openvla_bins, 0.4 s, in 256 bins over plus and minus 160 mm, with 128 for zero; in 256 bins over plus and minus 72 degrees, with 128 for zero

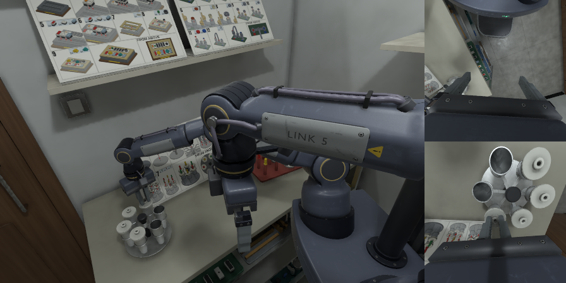R -255 221 847, 9 85 51, -74 40 -54, 15. L 47 146 433, 9 85 51, 11 50 -86, 110. Base. Camera 727, -9 -85 -51

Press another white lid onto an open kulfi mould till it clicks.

129 134 132 128 128 128 0 128 128 128 128 128 128 255 128 128 128
